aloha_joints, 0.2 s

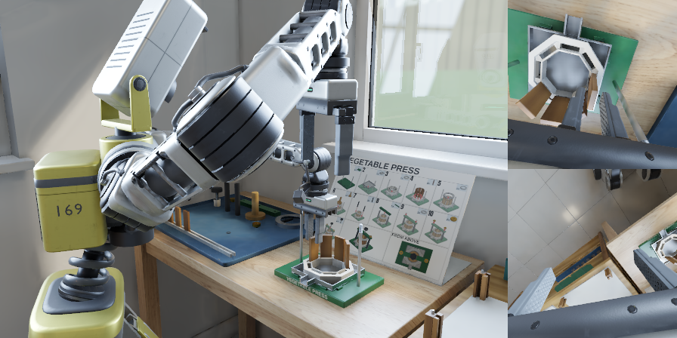R joints 147 62 -108 104 -55 115 -134, 330 -301 404, 0 0 -100, 0 100 0, 110. L joints 89 22 -95 81 -90 85 -96, 495 76 109, 0 0 -100, -41 91 0, 22. Torso joints 347. Base. Camera 42 -881 535, 28 93 -22, 96 -29 -2
[1.557, 0.378, -1.660, 1.421, -1.570, 1.478, -1.678, 0.20, 2.570, 1.074, -1.885, 1.820, -0.959, 2.005, -2.333, 1.00, 0.347, 0.000, 0.000, 0.000]

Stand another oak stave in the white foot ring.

[1.596, 0.381, -1.659, 1.430, -1.538, 1.499, -1.675, 0.20, 2.569, 1.079, -1.886, 1.827, -0.961, 2.001, -2.332, 1.00, 0.349, 0.000, 0.000, 0.000]
